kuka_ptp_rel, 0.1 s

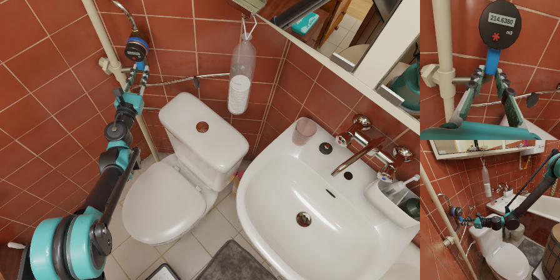R joints -55 42 138 -91 17 93, 794 658 983, 79 61 0, 61 -79 -4, 26. Camera 524 -7 1838, 28 32 -90, 74 -67 -1

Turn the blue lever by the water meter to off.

GRIP(43.8)
